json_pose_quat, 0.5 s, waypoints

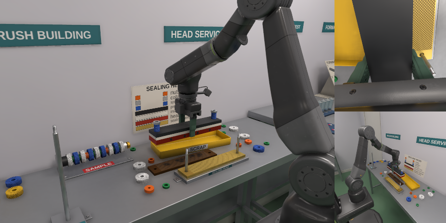R 542 35 920, 0 0 -100, -100 4 0, 58. Base. Camera -174 582 1283, 80 -51 -30, -54 -84 0
{"arm": {"position": [0.542, 0.035, 0.920], "rotation": [0.001, 0.694, -0.720, -0.001], "gripper": 0.058}, "base": [0.000, 0.000, 0.000]}

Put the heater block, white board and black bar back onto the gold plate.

{"arm": {"position": [0.463, -0.031, 0.931], "rotation": [0.000, 0.707, -0.708, 0.000], "gripper": 0.048}}
